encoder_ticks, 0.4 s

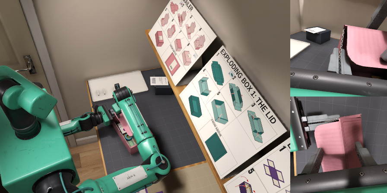R joints 65 -5 -80 89 56 -88 -6, 485 212 180, 14 21 -97, 98 7 16, 70. L joints -27 10 -3 122 -52 -11 58, 489 277 131, 100 3 -3, 3 -100 -2, 2. Torso joints 733. Base. Camera 141 -590 1335, 32 56 -76, 89 -46 4
2782,1996,1134,3065,2683,1049,1977,70,1746,2163,2011,3431,1460,1922,2703,2,733,0,0,2048

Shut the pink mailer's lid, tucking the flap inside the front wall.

2781,1997,1133,3064,2680,1050,1978,70,1729,2126,2027,3437,1438,1946,2700,16,733,0,0,2048
